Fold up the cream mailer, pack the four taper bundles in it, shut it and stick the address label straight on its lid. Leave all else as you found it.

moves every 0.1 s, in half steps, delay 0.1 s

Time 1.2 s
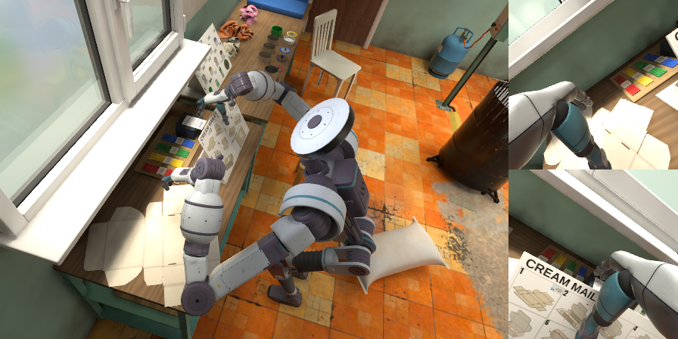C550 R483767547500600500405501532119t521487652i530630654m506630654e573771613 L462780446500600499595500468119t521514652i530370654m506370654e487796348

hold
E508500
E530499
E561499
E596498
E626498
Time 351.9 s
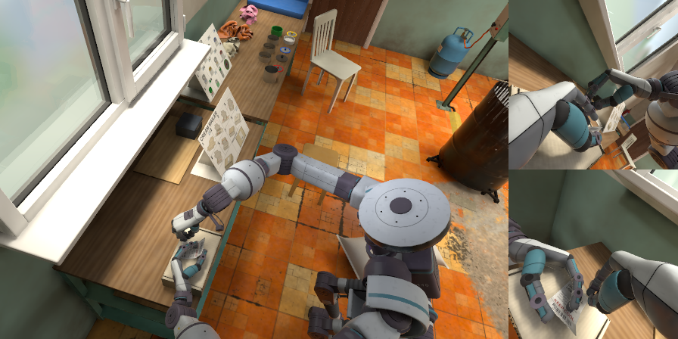C550 R469796403500600500402500482000t520550653i530564655m506563654e567771494 L482801390557506582582504443024t522464653i530419655m506420655e532746255

Ri500498499
R502500499
hold
Rt501501499
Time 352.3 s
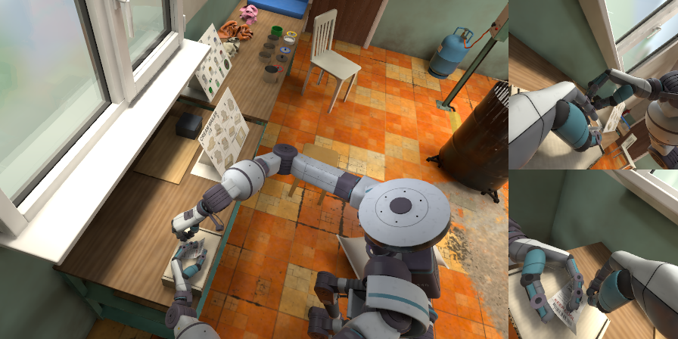C550 R469796402500600500402500482000t520551653i530565654m506563654e567771494 L482801390557506582582504443024t522464653i530419655m506420655e532746255

Lt499501500
hold
R499500502500506500500 L500500500500504500500e500506500
R498498507500514500500 L500500500500510500500e493508510
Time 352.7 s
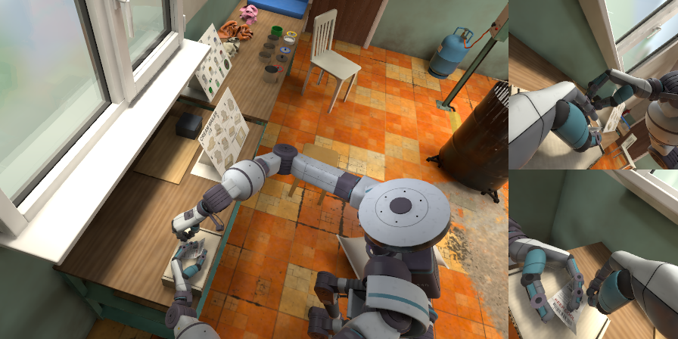C550 R469796403500600500401500483000t520550652i530564654m506563654e567771494 L482801390558506581581504442025t521465653i530419655m506420655e532746255

R498498507500518500500 L498500499500514500500e490506515
R498498507500518500500 L498500499500514500500
R498498507500518500500t501502500 L500500500500514500500t501500500
R498498507501518502500 L500500500500516500500
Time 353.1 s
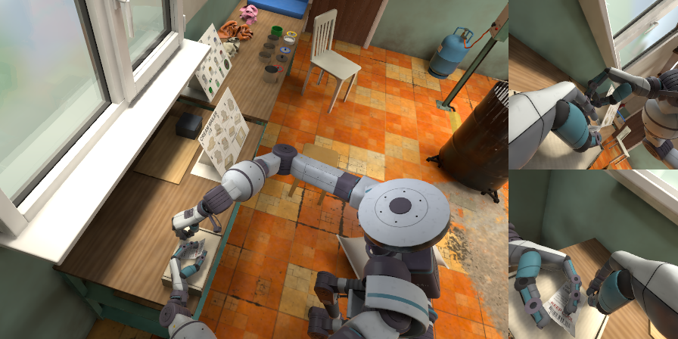C550 R469796404500600500400500496000t520550652i530564654m506563654e566771493 L482801390565506575575504434025t521465653i530419655m506420655e530747259

L498498501500516500500
R499500502502504499500 L498500501500514500500
L501500502
R500500500 L502500499500504500500
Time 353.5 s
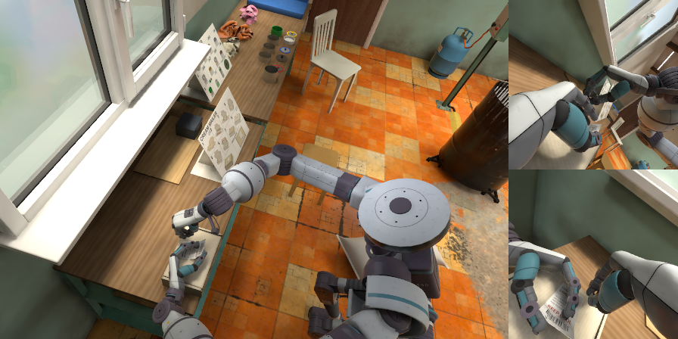C550 R468796405500600500400500501000t520550653i530564654m506563654e565770492 L483801390572506569569504428025t522465653i530419655m506420655e527746263

hold
L500500500
hold
hold
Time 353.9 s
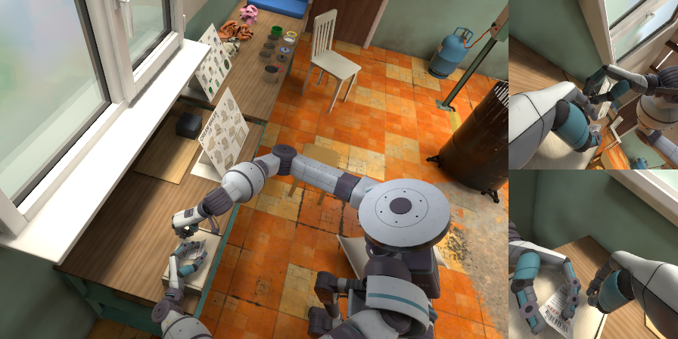C550 R469796405500600500400500501000t520550653i530564654m506563654e565770492 L483801390572506569569504427025t522465653i530419655m506420655e527746263

hold
hold
R499500504 L499502502499506502500
R500500508 L497504503498512507500t499500500
